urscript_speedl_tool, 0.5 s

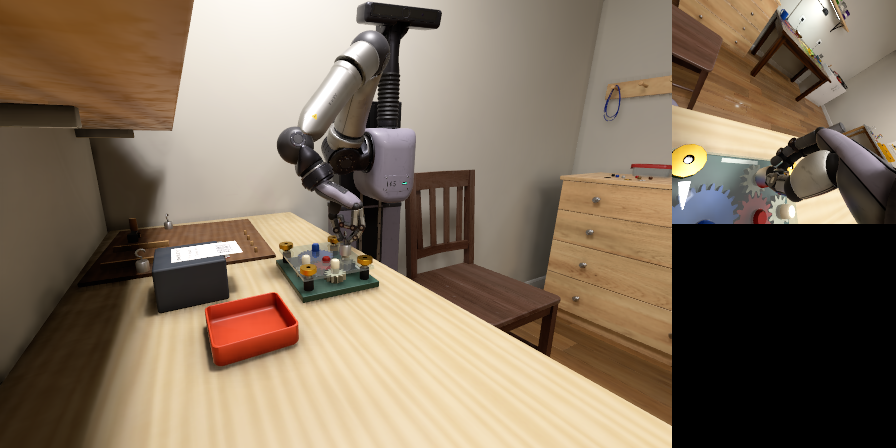R 20 179 595, 0 100 0, 97 0 -26, 8, tips 12 28 104, 20 49 105, 6 48 105, -8 34 56. Base. Camera 1043, 0 25 97, 100 0 0

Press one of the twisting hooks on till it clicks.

speedl(in_tool([0.000, -0.001, 0.013, 0.00, 0.00, 0.00]), a=5)
rq_move(255)
set_thumb([0.003, 0.020, -0.007])
set_index([-0.001, -0.011, -0.003])
set_middle([-0.001, -0.012, -0.005])
set_ring([0.000, 0.000, -0.004])
set_base([0.000, 0.000, 0.000])
